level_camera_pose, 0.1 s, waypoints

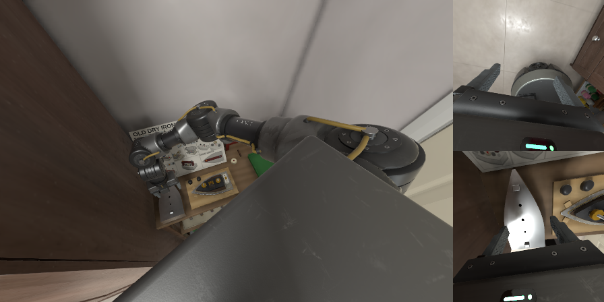R -266 710 274, -1 100 0, 90 1 43, 85. L -277 1040 -444, 0 100 0, -32 0 95, 110. Base. Head -40 55. Camera 1609, 0 82 57, 100 0 0
R434678318499600500590501543085 L431760139500600500468500595110 B500500500 E500500

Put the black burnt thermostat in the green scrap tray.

R441674321500600500580500560067 E501500
